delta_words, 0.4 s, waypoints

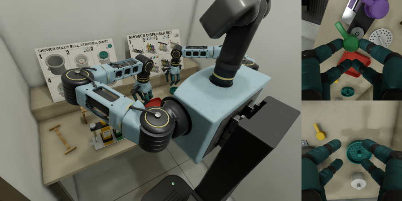R 184 648 935, 0 100 0, -42 0 91, 31, tips 18 -24 131, 19 24 131, -19 24 131, -19 -24 131. L -10 578 643, 0 100 0, -84 0 54, 19, tips 19 17 131, 19 -19 131, -19 -6 128, -19 6 128. Base. Camera 778, 4 66 75, 100 -6 0

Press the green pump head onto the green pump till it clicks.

R right 0 open 1t500500500i500500500m500499500r500500500 L left 115 up 7 near 45 tipnear 1 ccw 28 close 15t500492497i500514495m500505498r500495498 B500500500
